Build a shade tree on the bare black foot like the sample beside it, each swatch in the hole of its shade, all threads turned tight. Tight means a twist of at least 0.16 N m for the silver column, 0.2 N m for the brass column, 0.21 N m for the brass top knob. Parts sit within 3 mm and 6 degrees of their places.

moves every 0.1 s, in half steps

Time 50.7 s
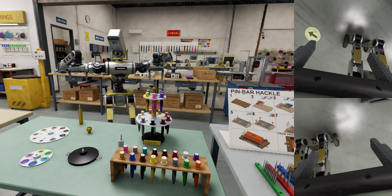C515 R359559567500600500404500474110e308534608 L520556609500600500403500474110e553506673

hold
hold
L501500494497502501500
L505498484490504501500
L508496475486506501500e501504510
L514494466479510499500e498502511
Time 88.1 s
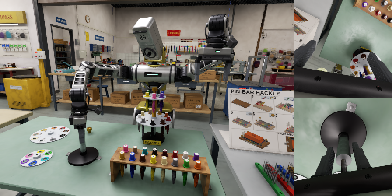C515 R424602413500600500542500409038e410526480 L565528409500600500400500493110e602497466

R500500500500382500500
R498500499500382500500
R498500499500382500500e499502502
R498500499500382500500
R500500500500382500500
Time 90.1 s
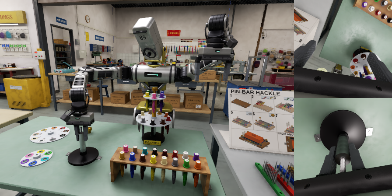C515 R424601413500600500400500505025e408533482 L565528409500600499400500493110e602497466

hold
hold
R500500500500500500493
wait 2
R500500500500548500504e503488499
R500500500500596500500
R500500500500612500500
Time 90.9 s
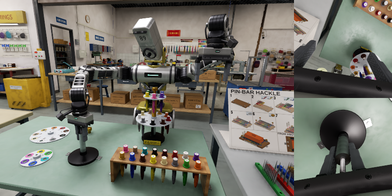C515 R424602413500600500412500548025e408531482 L565528409500600500400500493110e602497466

R500500500500614500500
R500500500500614500500
R500500500500612500500
R500500500500612500500
R499500502500614500500
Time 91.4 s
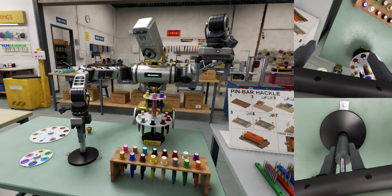C515 R424602413500600500490500599025e408531481 L565528409500600499400500493110e602497466

R499500502500614500500e501492498
R499500502500614500500
R499500502500614500500
R499500502500614500500
R501500503500612500500e503488499
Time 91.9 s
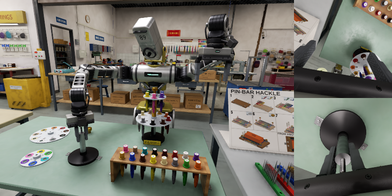C515 R424602413500600500588500547025e409529481 L565528409500600500400500493110e602497466

R501500503500612500500
R501500503500614500500
R501500503500614500500
R501500503500614500500
R501500503500612500500
